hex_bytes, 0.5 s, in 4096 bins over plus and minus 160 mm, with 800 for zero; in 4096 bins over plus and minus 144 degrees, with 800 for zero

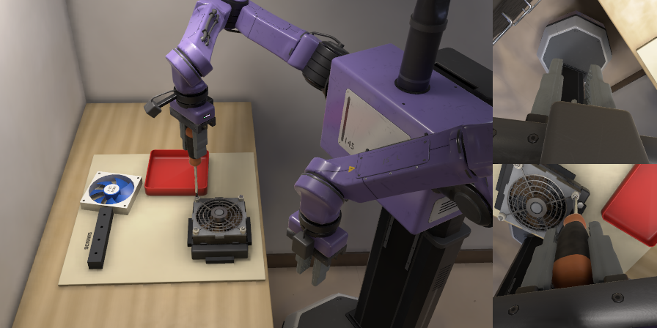R -99 720 922, 1 100 0, -68 1 73, 30. L 134 765 620, 0 100 0, -68 0 74, 27. Camera 948, 1 64 77, 100 -2 0

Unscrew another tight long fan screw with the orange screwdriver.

7FE7F77FF7F97FC550C8E800800800800800800B7C
